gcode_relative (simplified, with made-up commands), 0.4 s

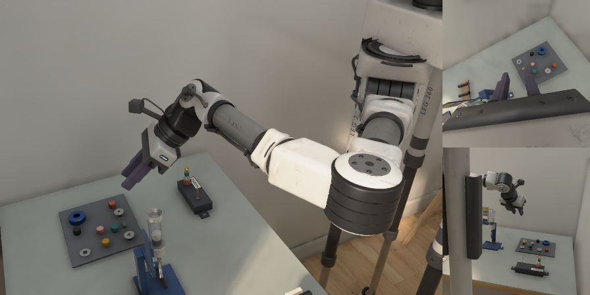R 738 -176 204, 66 -20 -73, -29 -96 -1, 30. Base. Camera 892 515 724, -40 -74 -55, -88 47 0

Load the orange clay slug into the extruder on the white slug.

G91 G1 X6.5 Y-72.6 Z-51.4 A-0.1 B0.7 C-6.3 S30.1
